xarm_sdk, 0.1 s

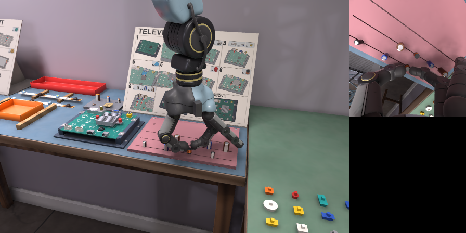R 541 -379 16, 3 -5 -100, 41 -91 6, 5, tips 0 -16 158, 30 119 162, 0 13 160, -30 121 160. Camera -27 -426 379, 89 14 -43, 16 -99 2
arm.set_servo_cartesian([541.3, -378.9, 16.0, 176.8, -0.2, 24.5])
arm.set_gripper_position(29)
arm.move_thumb(0.0, -15.6, 157.8)
arm.move_index(30.3, 118.7, 162.3)
arm.move_middle(0.0, 13.0, 160.0)
arm.move_ring(-30.3, 121.1, 160.3)

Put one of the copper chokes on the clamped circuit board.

arm.set_servo_cartesian([541.4, -379.0, 24.8, 176.8, -0.2, 24.5])
arm.set_gripper_position(16)
arm.move_thumb(0.0, -15.1, 157.3)
arm.move_index(30.3, 119.9, 161.1)
arm.move_middle(0.0, 11.0, 159.2)
arm.move_ring(-30.3, 120.6, 160.9)
